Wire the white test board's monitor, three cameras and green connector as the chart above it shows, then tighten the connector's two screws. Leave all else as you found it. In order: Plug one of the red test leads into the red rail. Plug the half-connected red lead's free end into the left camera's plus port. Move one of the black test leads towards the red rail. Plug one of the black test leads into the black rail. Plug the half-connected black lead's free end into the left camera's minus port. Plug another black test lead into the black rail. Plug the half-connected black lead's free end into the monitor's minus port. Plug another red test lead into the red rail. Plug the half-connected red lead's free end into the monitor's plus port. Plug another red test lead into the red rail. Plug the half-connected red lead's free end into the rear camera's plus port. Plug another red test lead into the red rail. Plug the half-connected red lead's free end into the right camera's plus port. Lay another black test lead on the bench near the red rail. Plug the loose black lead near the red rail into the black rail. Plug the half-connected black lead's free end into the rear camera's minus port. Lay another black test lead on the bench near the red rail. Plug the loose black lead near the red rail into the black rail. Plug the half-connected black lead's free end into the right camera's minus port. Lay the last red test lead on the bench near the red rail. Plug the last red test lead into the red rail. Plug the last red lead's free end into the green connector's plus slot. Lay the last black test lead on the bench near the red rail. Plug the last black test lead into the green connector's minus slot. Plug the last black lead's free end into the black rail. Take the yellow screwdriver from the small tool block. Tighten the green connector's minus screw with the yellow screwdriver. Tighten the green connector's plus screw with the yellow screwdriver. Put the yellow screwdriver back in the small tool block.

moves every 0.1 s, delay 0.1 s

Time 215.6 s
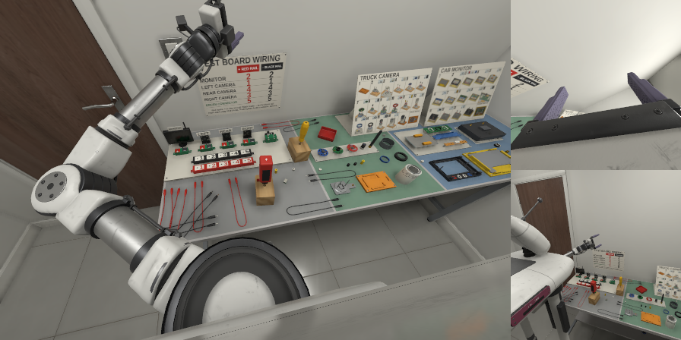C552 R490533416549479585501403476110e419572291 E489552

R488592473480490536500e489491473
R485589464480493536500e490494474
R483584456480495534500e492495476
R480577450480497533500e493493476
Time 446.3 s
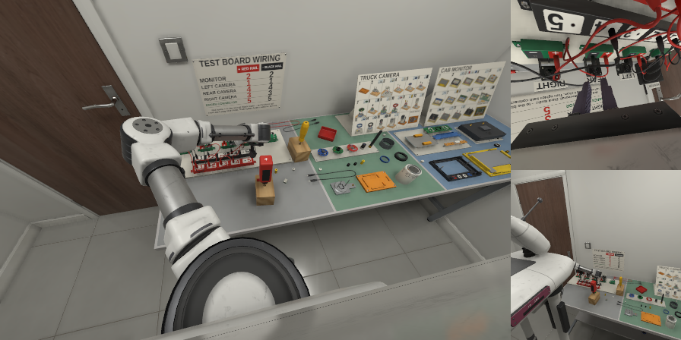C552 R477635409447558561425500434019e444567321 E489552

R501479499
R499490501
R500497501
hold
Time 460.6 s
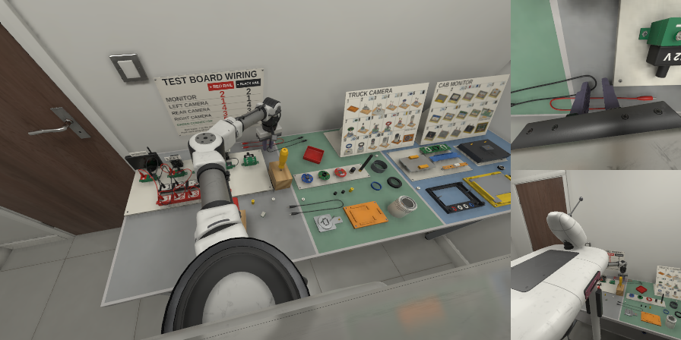C552 R518660410500600499408500460023e470588334 E489552

R500506500
R501504500
R500504500e501499500
Re500497500
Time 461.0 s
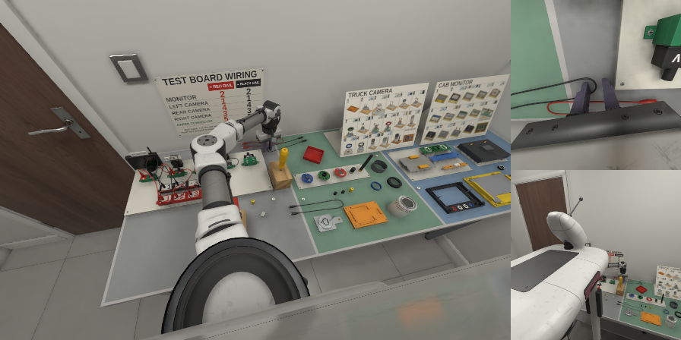C552 R518663410500600500408500460023e471590334 E489552

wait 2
R500500500
hold
R500501500
R500502500
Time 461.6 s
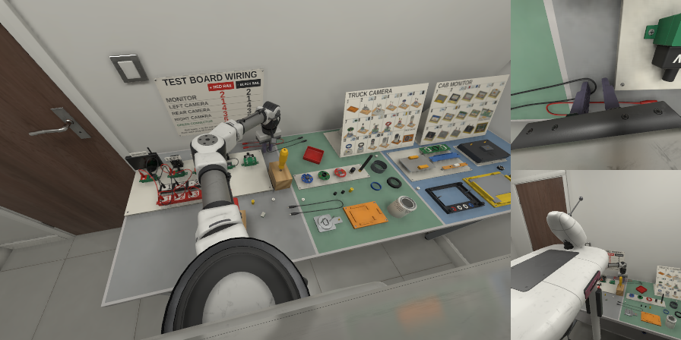C552 R518664410500600500408500460023e471590334 E489552

R500502500
hold
hold
R500501500500500500477
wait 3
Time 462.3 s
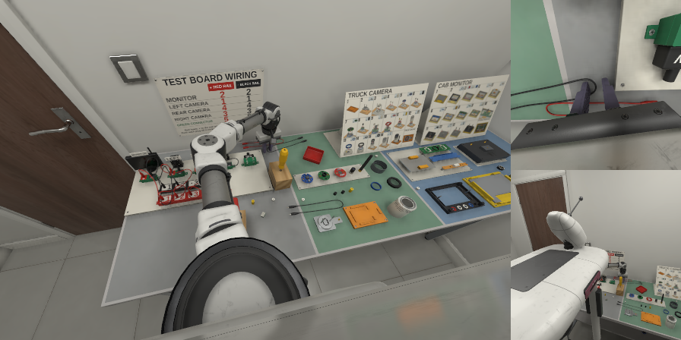C552 R518664410500600500408500460019e471590334 E489552

hold
hold
hold
hold
R500489500
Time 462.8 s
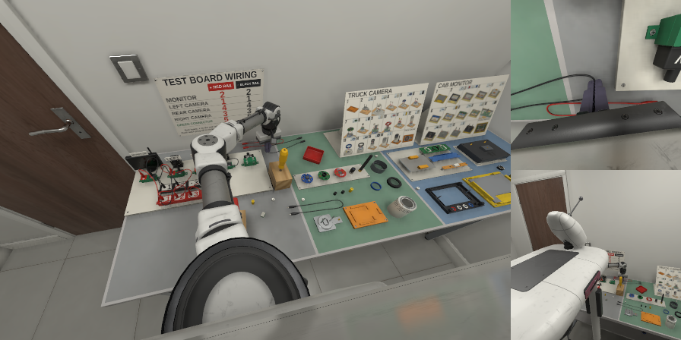C552 R518664410501600500408500460001e471590334 E489552

R500475500501500501500
R503464500502500501500
R506459500503500501500e495477500
R510455500504500501500e496473500
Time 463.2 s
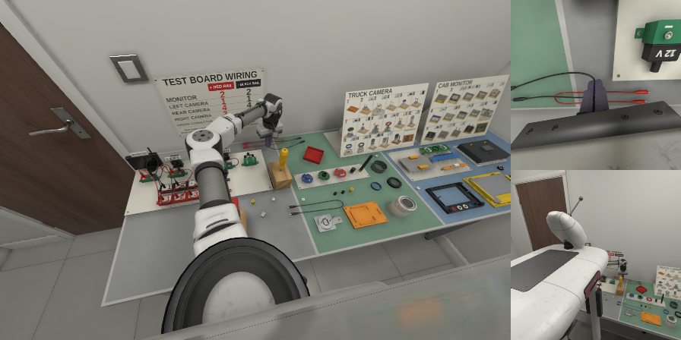C552 R519653410499600502408500460001e469586334 E489552

R513452500506500501500e497474500
R514452500507500501500e498473499
R513451500507500501500
R511450498507501502500
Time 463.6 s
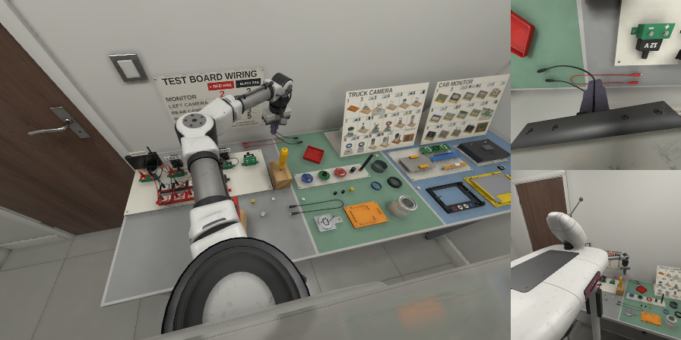C552 R524631410498599512408502460001e467572334 E489552

R509449497508500502500
R505450496508500501500e494471494
R502450495508500501500e492471492
R498450494508500501500e492471491
